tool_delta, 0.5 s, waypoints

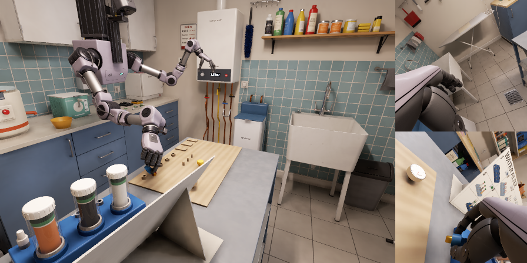R -181 398 689, -29 92 -27, 57 -6 -82, 7, tips 16 31 124, 22 61 125, 5 45 62, -12 43 55, -28 40 51. L 68 72 1651, 0 100 0, -97 0 25, 96, tips 15 12 123, 26 -105 124, 5 -106 125, -16 -106 122, -40 -102 103. Base. Camera 496, 0 33 94, 100 -1 0

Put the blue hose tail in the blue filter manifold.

R444502524483465483493t503519494i498482493m500500500r500500500l500500500 L500500500t500500500 B500500500
